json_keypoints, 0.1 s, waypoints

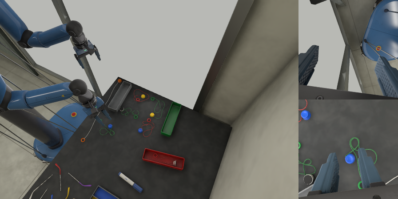R 323 -374 894, 20 -44 -87, -95 -29 -7, 34. L 383 -11 949, 5 -5 -100, -99 -9 -5, 94. Camera 340 -829 1750, 24 46 -86, 88 -47 -1
{"right": {"points": [299.0, -320.5, 999.1, 348.4, -365.7, 895.9, 297.1, -381.5, 892.3]}, "left": {"points": [377.0, -5.6, 1068.2, 326.7, -16.2, 945.7, 440.1, -6.0, 951.3]}}

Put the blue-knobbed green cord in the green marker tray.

{"right": {"points": [249.4, -258.5, 978.7, 305.4, -284.2, 872.3, 263.4, -317.9, 872.0]}, "left": {"points": [376.8, -5.7, 1068.5, 326.5, -16.3, 946.0, 439.9, -6.2, 951.6]}}
